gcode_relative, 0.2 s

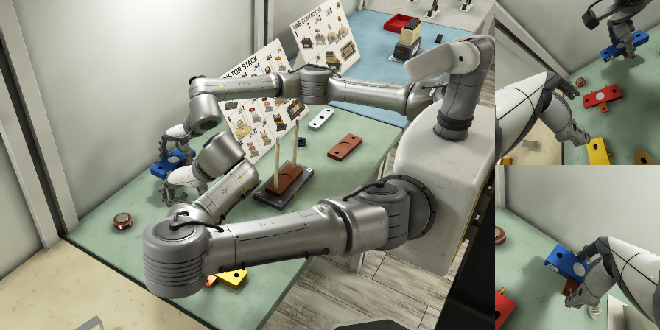R 755 93 99, 1 0 -100, 100 -1 1, 81, tips 11 4 134, 26 102 137, 8 101 135, -11 47 60. L 563 260 154, 0 0 -100, -97 -25 0, 82, tips 11 -2 134, 25 -100 136, 7 -100 136, -11 -44 71. Base. Camera -81 903 987, 46 -64 -62, -81 -58 0

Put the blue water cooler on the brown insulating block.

T1 G91 G1 X-32.5 Y-22.1 Z38.9 A0.2 B0.3 C0.5 S66.9
T2 G91 G1 X0.0 Y0.0 Z0.0 A0.0 B0.0 C0.0 S81.9
M100 (base) 0.3 -0.1 0.0
